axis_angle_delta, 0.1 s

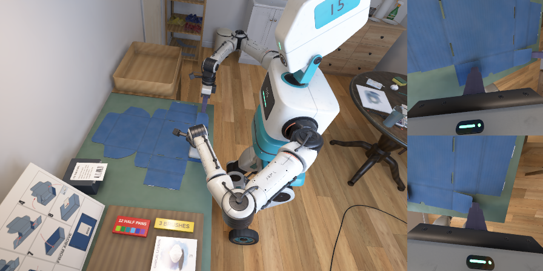R 379 -185 37, 1 13 -99, -5 -99 -13, 0. L 391 85 23, -1 -42 -91, -4 -91 42, 0. Base. Camera 398 709 826, -3 -67 -74, -99 -8 11

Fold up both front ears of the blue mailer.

right position: 0.1 2.2 2.5; rotation: 1.00 -0.03 0.00 9.0; gripper: 0.0
left position: 0.0 -0.2 -0.4; rotation: -0.96 0.25 -0.15 0.4; gripper: 0.0
base: 0.0 0.0 0.0
